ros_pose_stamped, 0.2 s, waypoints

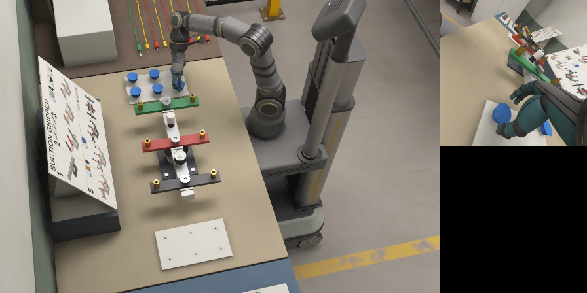R 351 -167 883, 0 0 -100, 41 91 0, 50, tips 12 8 104, 20 71 106, 6 70 105. Base. Camera 602 1211 2491, -17 -54 -82, -97 23 5
pose: {position: {x: 0.3511, y: -0.1673, z: 0.8830}, orientation: {x: -0.209, y: -0.978, z: -0.002, w: 0.002}}
gripper: {position: 0.0501}
thumb: {thumb_x: 0.0123, thumb_y: 0.0077, thumb_z: 0.1045}
index: {index_x: 0.0200, index_y: 0.0705, index_z: 0.1056}
middle: {middle_x: 0.0057, middle_y: 0.0702, middle_z: 0.1052}
base: {forward: 0.0000, left: 0.0000, turn_left: 0.000}

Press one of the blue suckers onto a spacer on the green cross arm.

pose: {position: {x: 0.3514, y: -0.1670, z: 0.8812}, orientation: {x: -0.209, y: -0.978, z: -0.001, w: 0.002}}
gripper: {position: 0.0503}
thumb: {thumb_x: 0.0124, thumb_y: 0.0076, thumb_z: 0.1045}
index: {index_x: 0.0200, index_y: 0.0704, index_z: 0.1056}
middle: {middle_x: 0.0057, middle_y: 0.0703, middle_z: 0.1051}
base: {forward: 0.0000, left: -0.0001, turn_left: 0.000}
